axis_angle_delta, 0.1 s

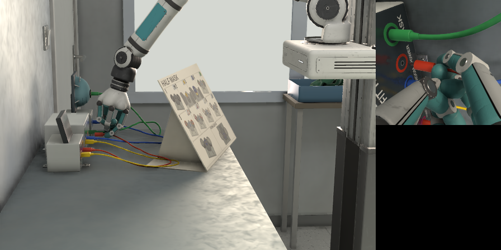R 733 -133 48, 31 7 -95, -52 85 -10, 19, tips 0 31 90, 12 -6 147, 4 9 146, 8 -8 129, 18 4 106. Base. Camera 616 1827 515, -8 -97 -22, -100 8 1

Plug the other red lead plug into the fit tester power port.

position: 0.8 0.0 0.0; rotation: 0.02 -0.28 0.96 0.4; gripper: 1.9; thumb: 0.0 -0.4 1.0; index: -0.7 0.5 -0.4; middle: 0.0 -0.5 -0.3; ring: 0.5 -0.8 -1.0; little: 0.3 0.3 -1.0
base: 0.0 0.0 0.0
